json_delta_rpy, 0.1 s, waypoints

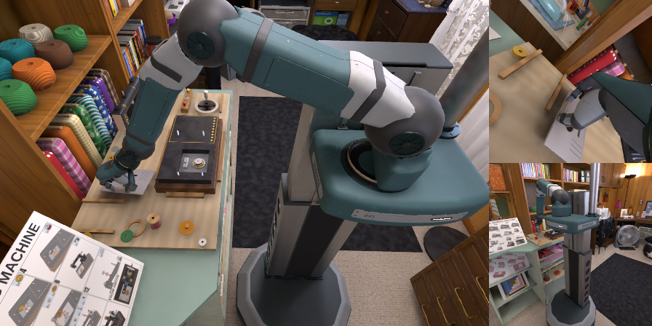R -68 -635 930, -10 -2 -99, -9 -100 2, 18, tips 16 25 124, 16 72 125, 7 45 62. Base. Camera 411 -262 1606, -66 1 -75, -2 100 2

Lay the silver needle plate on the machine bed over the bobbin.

{"arm": {"position": {"x": -0.8, "y": -3.2, "z": 3.8}, "rotation": {"roll": -0.5, "pitch": -1.0, "yaw": -1.5}, "grip": 0.02, "thumb": {"thumb_x": 2.5, "thumb_y": 27.8, "thumb_z": -9.9}, "index": {"index_x": 3.2, "index_y": -27.7, "index_z": -9.7}, "middle": {"middle_x": 0.0, "middle_y": 0.0, "middle_z": -0.2}}, "base": {"forward": -0.1, "left": 0.0, "turn_left": 0.0}}
